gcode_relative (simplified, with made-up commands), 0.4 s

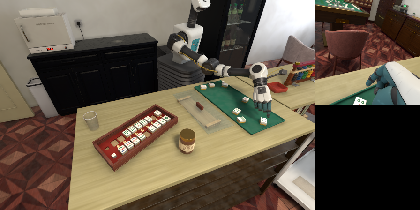R 799 -229 83, 38 9 -92, 44 -90 9, 28, tips 15 17 124, 15 76 126, 6 44 74, -10 40 66, -21 39 60. Base. Camera 928 -1060 611, -63 50 -60, 64 77 -3

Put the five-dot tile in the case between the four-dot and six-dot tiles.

G91 G1 X0.4 Y1.9 Z-39.6 A-0.1 B0.1 C-0.2 S31.0
M100 (thumb) 0.1 -1.0 0.0
M100 (index) 0.0 0.9 0.0
